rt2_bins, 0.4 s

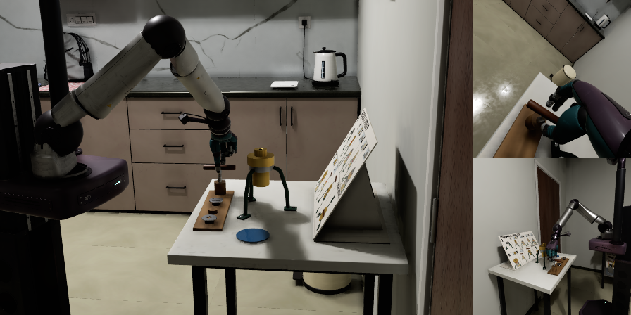R 253 478 102, 0 0 -100, -32 95 0, 30, tips 15 24 125, 24 69 125, 6 69 125, -10 40 66, -22 39 59. Base. Camera 1043 -1085 630, -41 87 -28, 91 42 -3

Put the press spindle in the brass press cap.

0 128 128 128 128 128 128 209 128 133 128 128 122 128 128 123 128 128 128 128 128 128 128 128 128 128
